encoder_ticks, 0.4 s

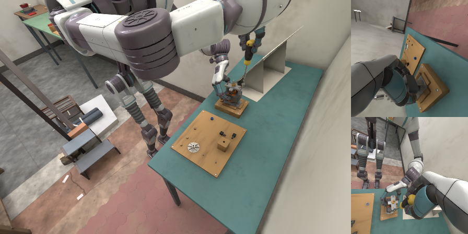R joints 114 9 -86 82 122 -86 -73, 603 187 1167, 11 -8 -99, -82 55 -13, 24, tips 19 37 152, 34 81 154, 8 81 154. L joints 15 46 -14 131 55 -53 -69, 545 187 890, 67 0 -74, 0 100 1, 52, tips 21 -21 153, 29 -94 155, 6 -94 154. Torso joints 507. Base. Camera 802 -479 1524, -48 45 -76, 78 62 -12
3348,2153,1066,2981,3441,1064,1221,24,19,37,152,34,81,154,8,81,154,2216,2566,1894,3537,2671,1441,1260,52,21,-21,153,29,-94,155,6,-94,154,507,0,0,2048

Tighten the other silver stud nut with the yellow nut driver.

3348,2154,1067,2983,3441,1065,1223,9,23,68,141,31,63,148,8,64,146,2217,2569,1897,3543,2673,1437,1266,38,24,-48,148,29,-78,151,7,-85,152,507,0,0,2048
